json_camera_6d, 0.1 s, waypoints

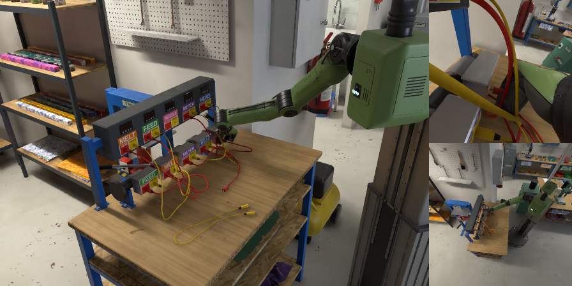R 41 0 1679, -25 74 63, 66 -35 67, 2, tips 17 34 106, 18 58 108, 6 45 63, -10 43 56. Base. Camera 855, -3 -88 -47
{"arm": {"position": [0.041, 0.000, 1.679], "rotation": [-0.713, -0.575, 0.400, 0.656, -0.349, 0.669], "gripper": 0.002, "thumb": [0.017, 0.034, 0.106], "index": [0.018, 0.058, 0.108], "middle": [0.006, 0.045, 0.063], "ring": [-0.010, 0.043, 0.056]}, "base": [0.000, 0.000, 0.000]}

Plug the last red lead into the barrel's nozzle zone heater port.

{"arm": {"position": [0.037, -0.001, 1.681], "rotation": [-0.712, -0.577, 0.400, 0.656, -0.345, 0.671], "gripper": 0.000, "thumb": [0.020, 0.055, 0.093], "index": [0.023, 0.036, 0.093], "middle": [0.006, 0.044, 0.063], "ring": [-0.010, 0.043, 0.056]}, "base": [0.000, 0.000, 0.001]}
